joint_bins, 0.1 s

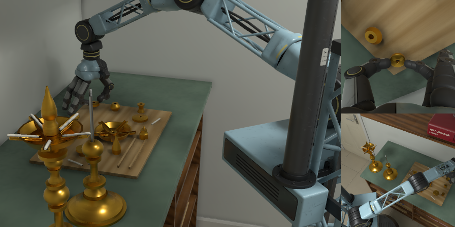R joints -15 66 20 55 -21 61 -70, 878 360 37, 0 0 -100, -24 97 0, 31, tips 0 -29 159, 30 110 169, 0 25 161, -30 100 173. Torso joints 546. Base. Camera -689 796 756, 81 -39 -43, -42 -91 3

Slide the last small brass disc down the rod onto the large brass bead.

129 120 128 140 128 124 131 27 128 128 128 128 128 128 128 127 127 128 127 129 128 128 128 128
